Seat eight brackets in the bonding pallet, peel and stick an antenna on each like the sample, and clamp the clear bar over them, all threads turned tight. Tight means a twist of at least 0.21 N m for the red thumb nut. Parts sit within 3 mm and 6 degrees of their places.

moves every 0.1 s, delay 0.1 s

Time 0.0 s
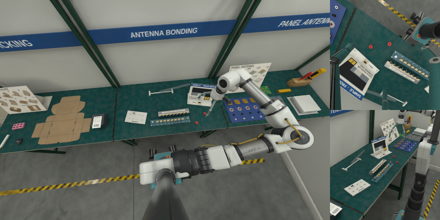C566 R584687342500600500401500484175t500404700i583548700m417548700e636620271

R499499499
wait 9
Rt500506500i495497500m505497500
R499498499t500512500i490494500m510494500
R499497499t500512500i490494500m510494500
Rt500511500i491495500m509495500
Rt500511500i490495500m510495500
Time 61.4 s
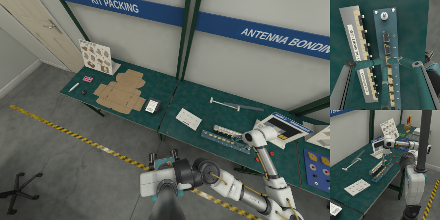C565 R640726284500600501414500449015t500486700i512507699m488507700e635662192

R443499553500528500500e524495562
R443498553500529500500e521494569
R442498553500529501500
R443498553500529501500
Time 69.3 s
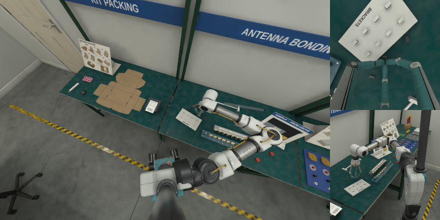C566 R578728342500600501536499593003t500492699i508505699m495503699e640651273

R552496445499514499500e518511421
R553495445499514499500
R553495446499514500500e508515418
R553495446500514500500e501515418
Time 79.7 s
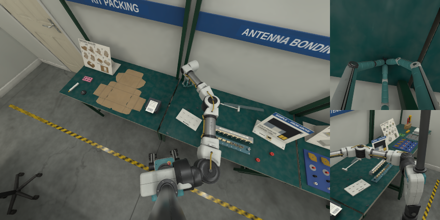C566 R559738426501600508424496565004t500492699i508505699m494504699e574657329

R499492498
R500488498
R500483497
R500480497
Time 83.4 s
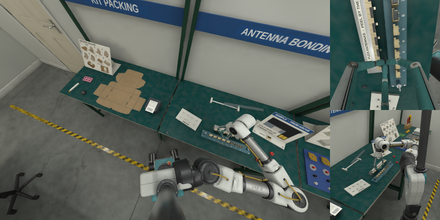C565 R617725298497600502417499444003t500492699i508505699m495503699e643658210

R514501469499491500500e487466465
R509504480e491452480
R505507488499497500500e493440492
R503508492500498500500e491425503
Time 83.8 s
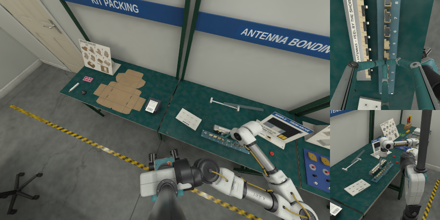C565 R622726289497600501423498437003t500492699i508505699m495503699e638651197

R502508494500498499500e490424510
Re492444511
hold
hold
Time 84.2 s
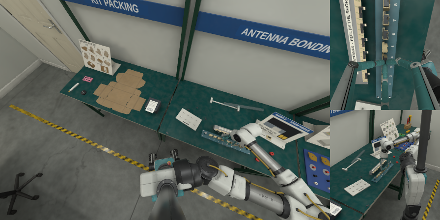C565 R623728287497600501424498435003t500492699i508505699m495503699e636629198

hold
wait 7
R499499500
R499499501
R499500502
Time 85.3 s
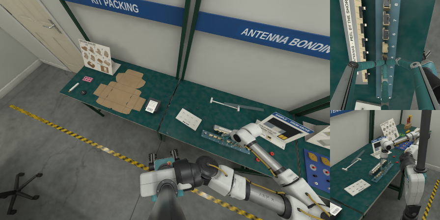C565 R623728287497600501424499435003t500492699i508505699m495503699e635626199

hold
hold
hold
R504496497
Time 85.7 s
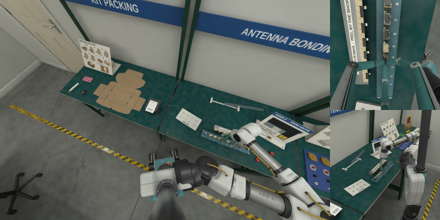C565 R623728287497600501424499435003t500492699i508505699m495503699e636626200

R510494495500501500500
R517494492500502500500
R520495490500503500500
R518499490
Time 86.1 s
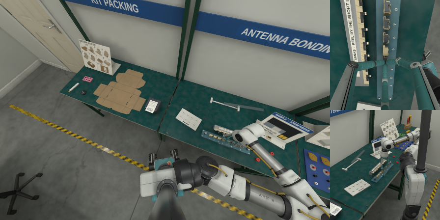C565 R626727286497600501423498436003t500492699i508505699m495503699e635626198

R513502492500502500500
R507502494
hold
R501500498
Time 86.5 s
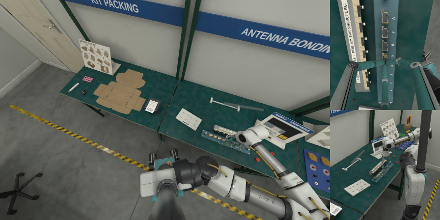C565 R630728284497600501422498437003t500492699i508505699m495503699e633625196

hold
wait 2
R499501500
R500503500501501500500
R500505500
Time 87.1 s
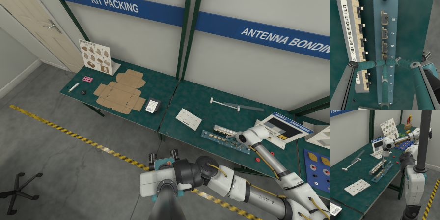C565 R631728284497600501422498438003t500492699i508505699m495503699e633625195

R500505500
Rt500500499i499499500m499501500
Rt500497500i502501500m496503500
Rt500494500i504502500m494504500
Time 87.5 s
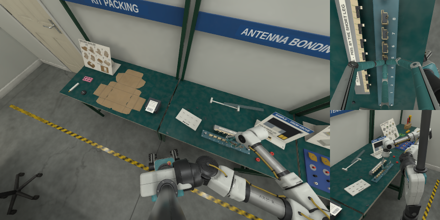C565 R631730284497600502421499438003t500492699i508505699m495503699e633625196

Rt500495501m495503500
hold
hold
hold
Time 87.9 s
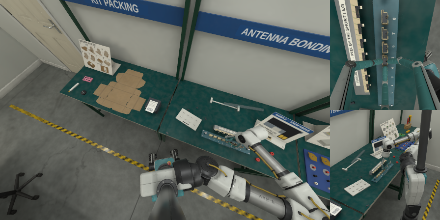C565 R631730284497600502421499438014t500486699i512507699m489507699e633625196

R499488499
R499479499
R499479499e498500496
Re500502498
R499493500
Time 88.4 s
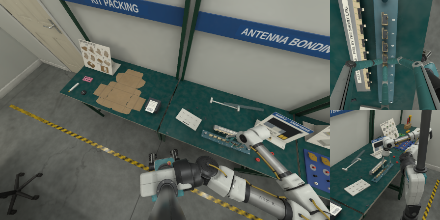C565 R631726284497600502421499438014t500486699i512507699m489507699e632624194

R499497500
hold
hold
hold
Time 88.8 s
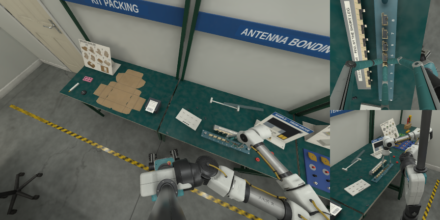C565 R631725284497600502421499438014t500486699i512507699m489507699e632625194

R499496499e500491504
R499490499e499477506
R500483499e499465508
R499475499e500458508
R499469500e500455507
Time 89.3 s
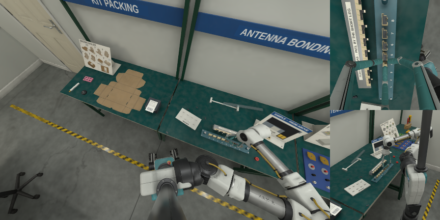C565 R630724285497600502421499438014t500486699i512507699m489507699e631621197

R499466500e501457506
R499467500e502461505
R499469500e503464504
R499470499e503465504
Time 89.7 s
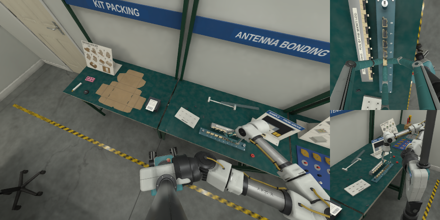C565 R629723292497600502421499438014t500486699i512507699m489507699e630616205

R499470499e503466504
R499471500e503467504
R499473500e503469504
R499474500e503470504
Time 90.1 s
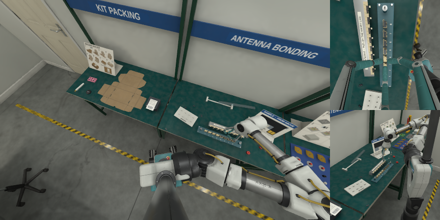C565 R628723298497600502421499438014t500486699i512507699m489507699e630613212

R499473500e502469504
R499472500e502470504
R499472500e502470504
R499472500e502470504
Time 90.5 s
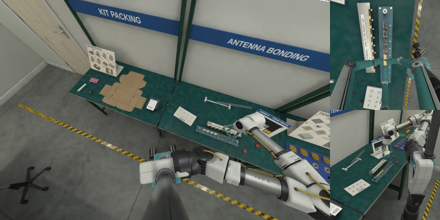C565 R628723302497600502421499438014t500486699i512507699m489507699e629612217

R499473500e502469505
R498471499e501467505
R498471500e501466505
R498470500e501465506
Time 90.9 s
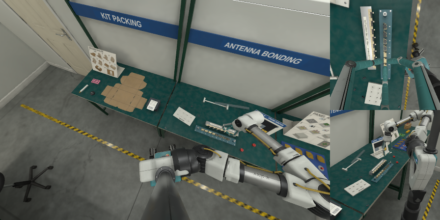C565 R627723305497600502421499438014t500486699i512507699m489507699e629610220

R499473500e501465508
R499478500e501468508
R499485500e501476508
Re500485506
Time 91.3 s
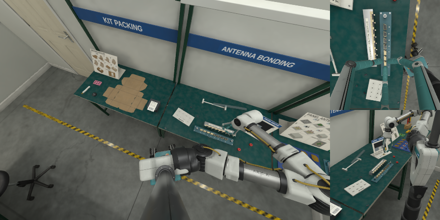C565 R627724307497600502421499438014t500486699i512507699m489507699e629608224

hold
hold
hold
hold
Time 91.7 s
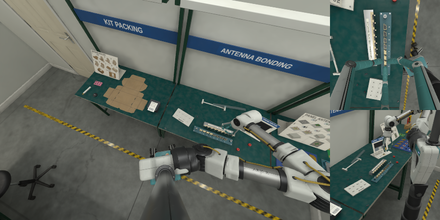C565 R627725307497600502421499438014t500486699i512507699m489507699e628607225

hold
R489505509499509500500
R480512519499520500500
R469519531499531500500
R463524538499538500500
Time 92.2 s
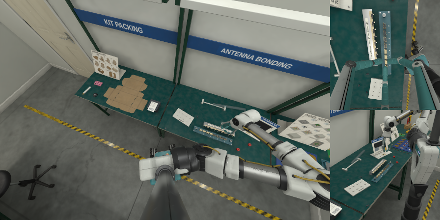C565 R625726309497600501417498444014t500486699i512507699m489507699e629607228

R460526542499541500500
R458527543499543500500e524541554
R457527543499544500500e522549554
R457527543499544500500e520557552
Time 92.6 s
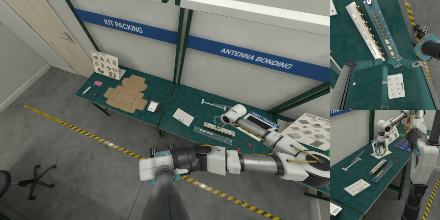C565 R614734321498600501402498482014t500486699i512507699m489507699e636615244

R457527543499545500500
R457527543500545500500
R457527543500545499500
R457527542500544499500
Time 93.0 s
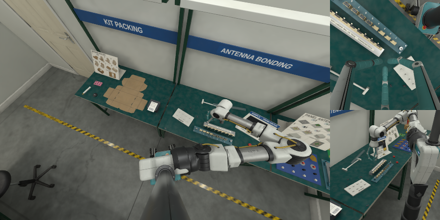C565 R601743334498600500404498529014t500486699i512507699m489507699e642634260

R457527542500544499500
R458527542500544500500
R457527542500544500500
R458527542500544500500
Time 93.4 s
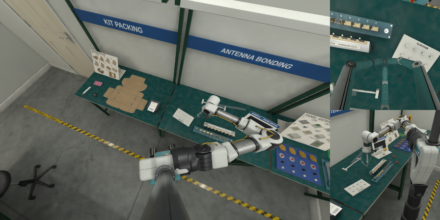C565 R588752348499600500428499570014t500486699i512507699m489507699e641657276

R457527542500544499500
R457527542500544499500
R457527542500544499500
R458527542500544499500
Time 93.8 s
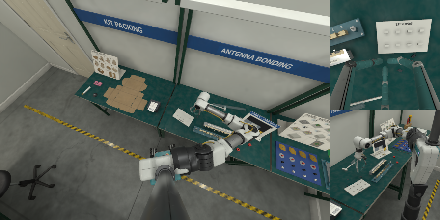C566 R575761361499600499468500595014t500486699i512507699m489507699e632679290

R458527542500544499500e456543538
R460527540500543499500
R466527533501536499500
R474526524501527499500
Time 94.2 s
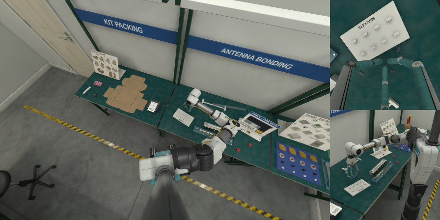C566 R562770374500600499515501599014t500486699i512507699m489507699e618694302

R484519513501516499500
R492510506
hold
hold
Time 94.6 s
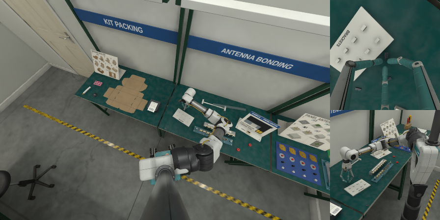C566 R557777381501600499538501593014t500486699i512507699m489507699e610701307

hold
hold
R499507500501498500500
R500515501501497501500
R500520501501497501500
